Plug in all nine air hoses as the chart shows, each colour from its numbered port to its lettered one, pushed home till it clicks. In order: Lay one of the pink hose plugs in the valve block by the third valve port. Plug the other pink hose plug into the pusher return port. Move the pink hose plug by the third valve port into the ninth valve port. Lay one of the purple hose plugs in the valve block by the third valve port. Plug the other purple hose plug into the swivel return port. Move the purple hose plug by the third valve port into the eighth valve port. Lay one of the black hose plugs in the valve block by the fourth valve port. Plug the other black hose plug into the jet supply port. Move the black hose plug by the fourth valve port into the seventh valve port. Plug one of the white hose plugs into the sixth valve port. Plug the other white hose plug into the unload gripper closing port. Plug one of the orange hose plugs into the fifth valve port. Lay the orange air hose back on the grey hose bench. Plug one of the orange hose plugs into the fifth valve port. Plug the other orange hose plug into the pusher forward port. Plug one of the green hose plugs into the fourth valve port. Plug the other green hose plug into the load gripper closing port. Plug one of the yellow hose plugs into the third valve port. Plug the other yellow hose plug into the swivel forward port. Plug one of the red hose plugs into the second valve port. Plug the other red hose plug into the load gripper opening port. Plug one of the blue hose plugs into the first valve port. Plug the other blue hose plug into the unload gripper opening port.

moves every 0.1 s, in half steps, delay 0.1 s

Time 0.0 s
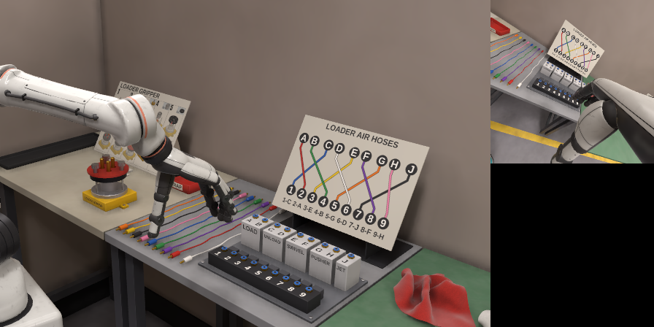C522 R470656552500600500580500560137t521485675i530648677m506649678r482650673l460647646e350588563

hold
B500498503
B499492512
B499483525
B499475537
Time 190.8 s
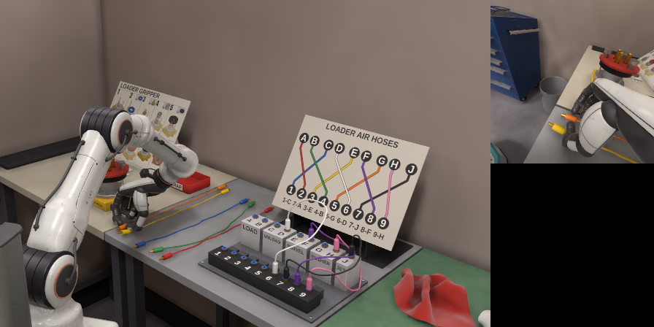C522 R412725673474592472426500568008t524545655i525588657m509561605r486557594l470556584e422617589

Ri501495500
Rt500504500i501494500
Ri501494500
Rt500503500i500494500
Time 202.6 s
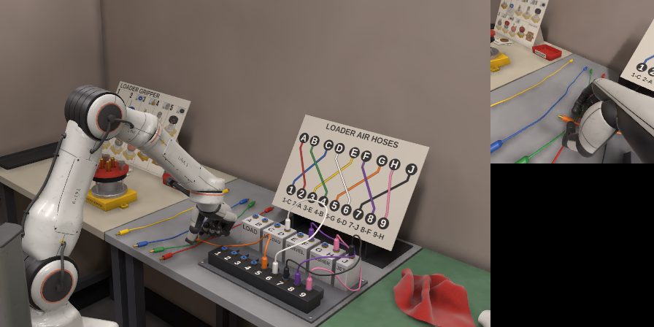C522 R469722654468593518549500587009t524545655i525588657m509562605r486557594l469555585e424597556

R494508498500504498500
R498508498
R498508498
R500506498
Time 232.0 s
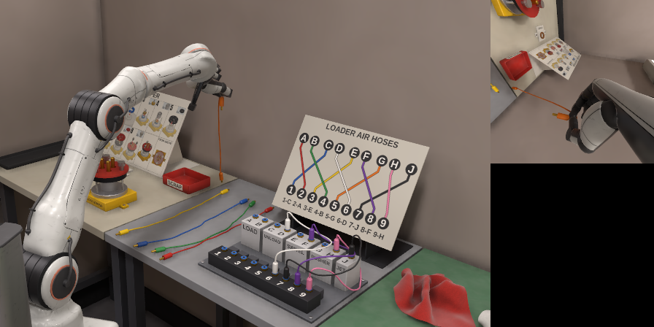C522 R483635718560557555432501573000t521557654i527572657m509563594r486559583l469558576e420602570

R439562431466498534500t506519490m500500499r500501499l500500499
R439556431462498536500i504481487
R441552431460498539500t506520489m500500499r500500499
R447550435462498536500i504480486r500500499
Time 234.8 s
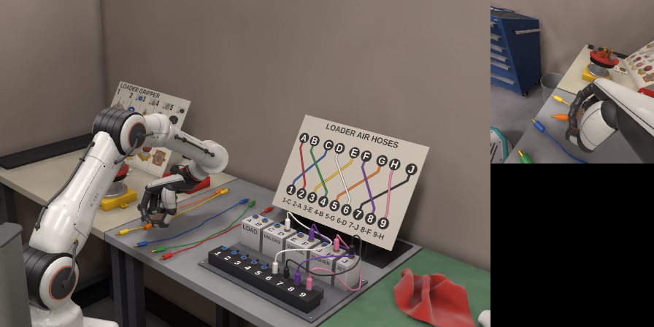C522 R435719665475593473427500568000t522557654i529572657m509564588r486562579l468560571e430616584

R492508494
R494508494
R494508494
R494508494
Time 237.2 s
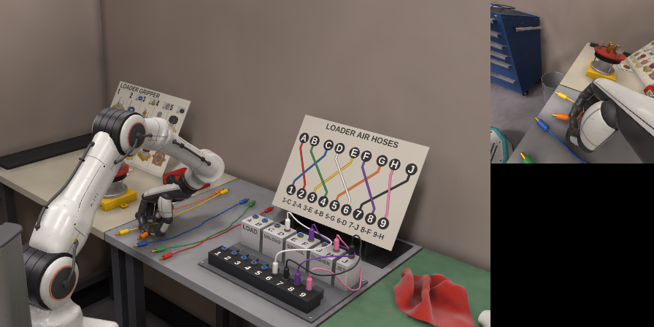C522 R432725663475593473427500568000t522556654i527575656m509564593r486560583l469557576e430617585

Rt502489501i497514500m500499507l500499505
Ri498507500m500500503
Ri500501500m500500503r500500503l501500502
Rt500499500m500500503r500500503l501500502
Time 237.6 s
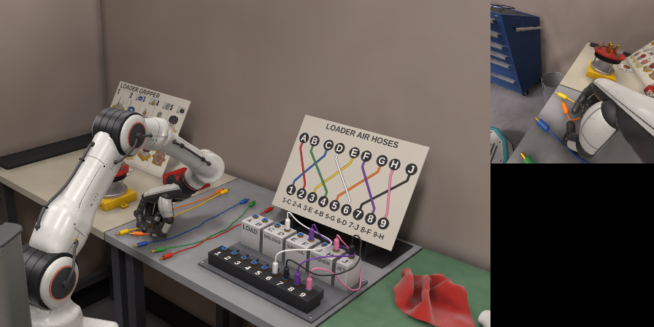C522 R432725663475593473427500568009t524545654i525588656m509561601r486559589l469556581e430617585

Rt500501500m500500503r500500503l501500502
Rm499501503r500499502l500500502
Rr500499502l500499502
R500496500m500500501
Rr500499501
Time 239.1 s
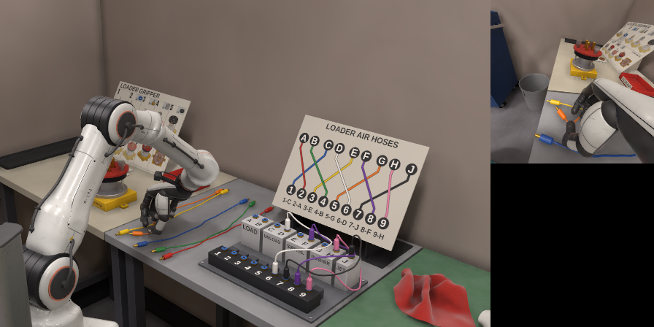C522 R431720663465592485461500592008t525546654i525588657m509562605r486557594l470555585e424604571

R498494494500552500500
R496494492500552498500
R492496492500550498500
R490498490502550498500
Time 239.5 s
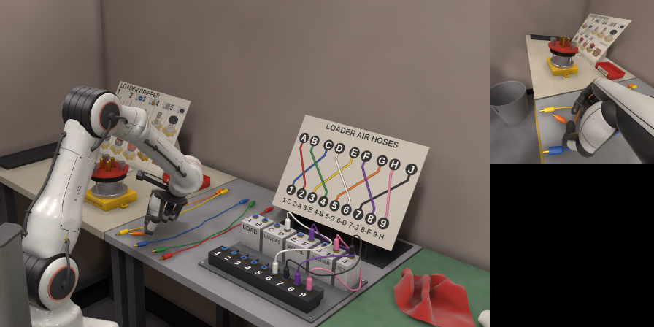C522 R430719663461592499499500600008t525546654i525588657m509562605r486557594l470555585e417597561

R490500490500548498500
R488506490500538498500
R484512494500524498500
R488510496
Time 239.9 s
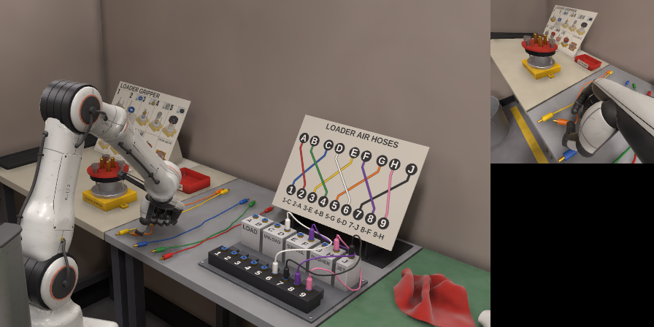C522 R428720662463592512530500595008t525546654i525588657m509562605r486557594l470555585e411593555

R496502496500502498500
R500498498
hold
hold
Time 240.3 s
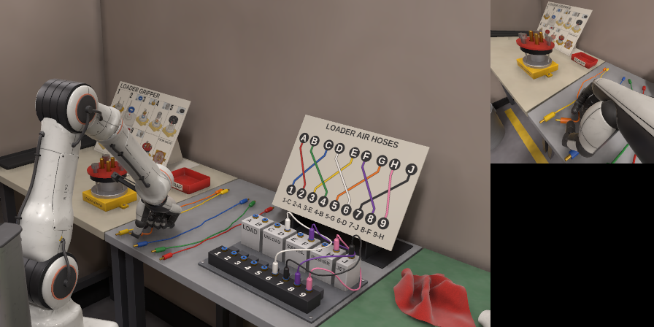C522 R427721662464593512533500594008t525546654i525588657m509562605r486557594l470555585e410593554

R496502498
R494506498500500502500
R492508498500498502500
R492508498502498502500
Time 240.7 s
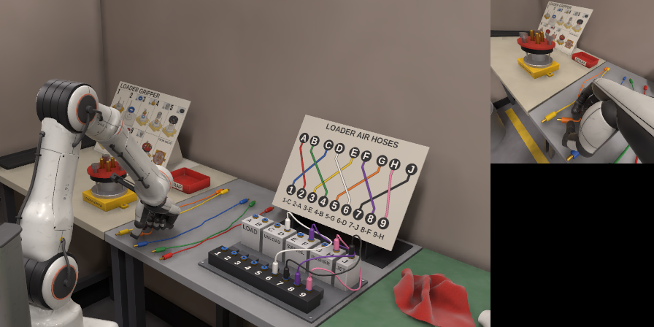C522 R426722662463592512532500595008t525546654i525588657m509562605r486557594l470555585e411593555

R492506498
R496506498
R498506498
R500508498
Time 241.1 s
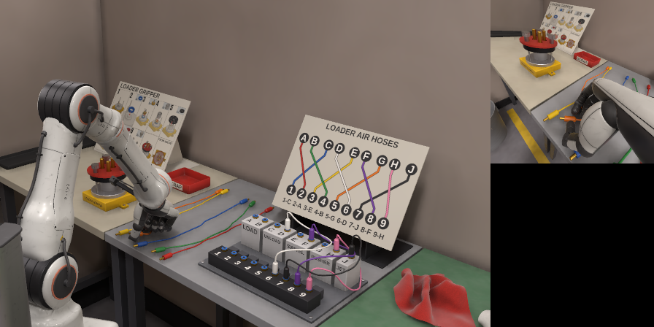C522 R425724662463592513532500595008t525546654i525588657m509562605r486557594l470555585e411594556

R500508498
R500506500
R500498498
Ri499500500
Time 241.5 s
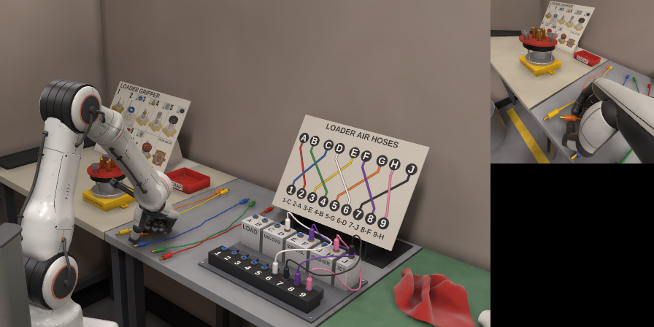C522 R425725662463592513532500595007t525546654i525587656m509562605r486557594l470555585e411594557

hold
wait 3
R500496500
R500496500500496500500
R500496500500484500500
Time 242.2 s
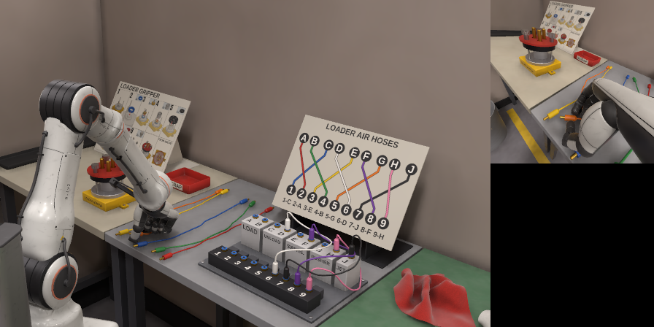C522 R425725662463592512531500595007t525546654i525587656m509562605r486557594l470555585e411594557

R500498500500470502500
R500498502500464502500
R500498502500466500500
R500500500500478500500
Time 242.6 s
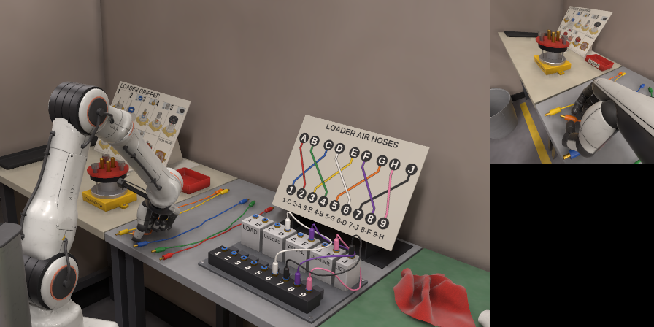C522 R425725662461592503507500600007t525546654i525587656m509562605r486557594l470555585e416597562

R500502498
hold
hold
hold
Rt500505500i501495500
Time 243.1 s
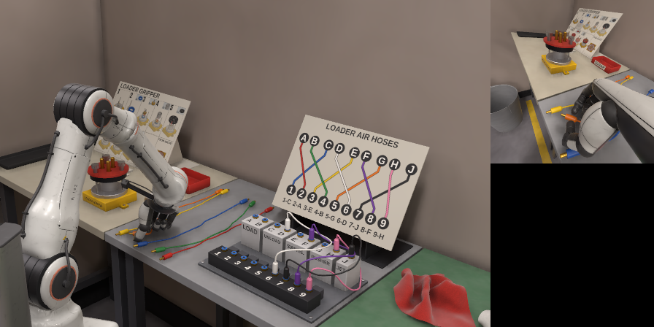C522 R425725662461592502504500600007t525546654i525587656m509562605r486557594l470555585e417597563

hold
Ri501495500
Rt500503500i500495500
Ri500495500
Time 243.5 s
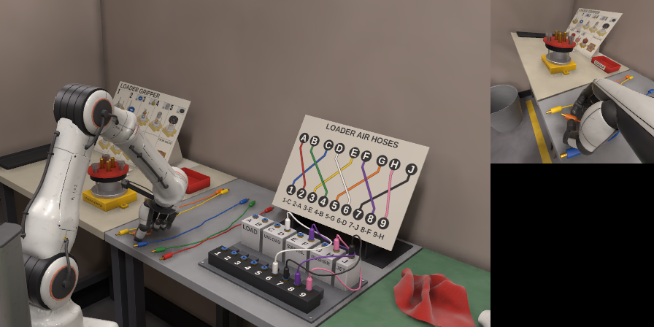C522 R425725662461592502504500600000t525551655i526582657m509561605r486557594l470555585e417597563

R500498498t500502498i500496498
Rt502512493i503488492m500500496r500501497l500501497
Rt503521488i505480486m500499495r500500496l501500496
R500498498t503523488i504479487m500500495r500500496l501501496
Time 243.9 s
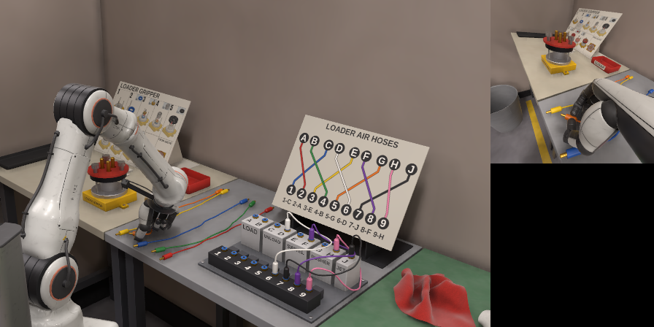C522 R425725662461592502504500600000t525552653i526579655m509561602r486557591l470556582e417597563

Ri505479488m500500495r500500496l501501496
R500496498t502518491i503483491m500500495r500500496
Rt502514493i503487493m500500496r500501496l500501497
R502482496t500510495i499490494m500500496r500501496l500501497
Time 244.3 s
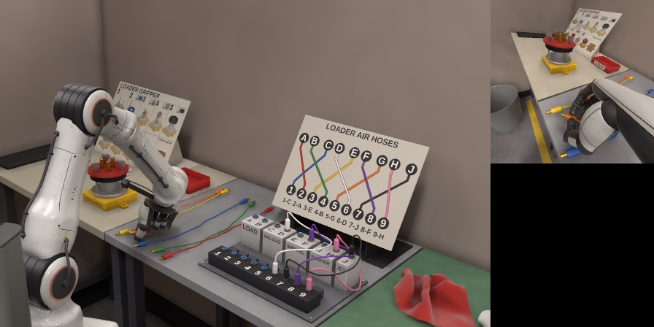C522 R425725662461592502504500600000t525553654i533578656m509561596r486557586l470557578e416597562

R504454492t502510495i495491495m500500496r500501496l500501497
R510426482498502494500t502511494i500489494m500500496r500501496l500501497
R516410472496504488500t503514493i503487493m500501497r499501497l500501497
R522402464494504482500t503517491i503484491m500502498r499502498
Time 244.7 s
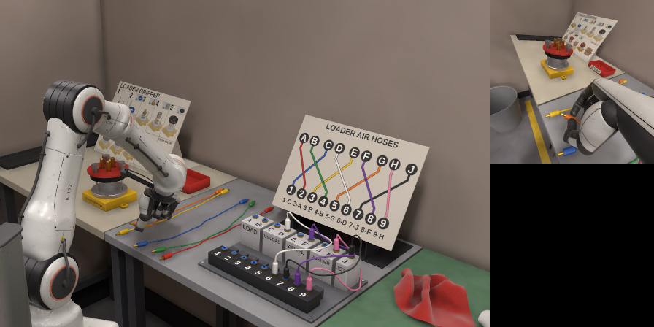C522 R427711658465594502506501600000t524553654i527579656m509562591r486559581l469559574e411592552

R527402458492504478500t503519490i503482489m500502498r499502498
R531402452490506474500t504522488i504480487
R531408450488506472500t505524487i505478486r500502499
R531412450488506470500
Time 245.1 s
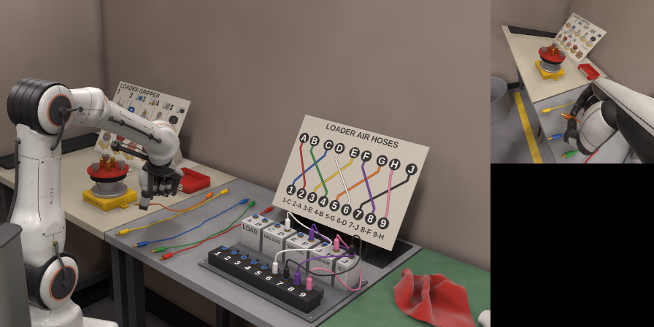C522 R434691648482598497512505599000t524553654i526579656m509564589r486560580l469559572e400588533

R533416452488508468500t504524486
R535416450486508466500
R533422450486508468500
R537422446486508466500
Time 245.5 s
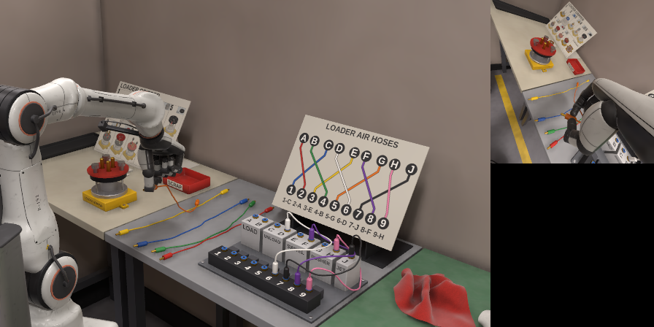C522 R443673636505599490521509597000t524553654i526579656m509564589r486561580l469559572e393588519

R543426443484510462500
R551430443483510460500
R559440441483510460500
R569454439483510460500
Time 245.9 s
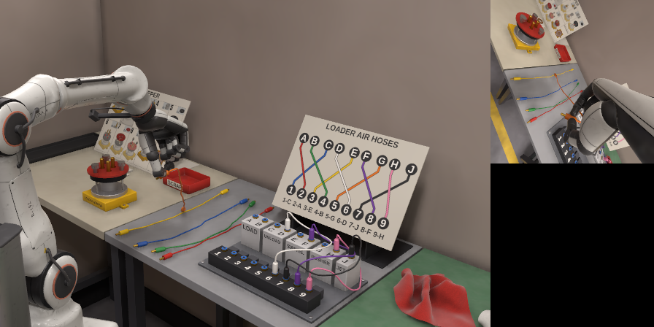C522 R455658623530593480532510594000t524553654i526579656m509564589r486561580l469559572e389590509

R579474441483512460500
R587500447483512460500
R589530457483510460500
R590552465483510460500
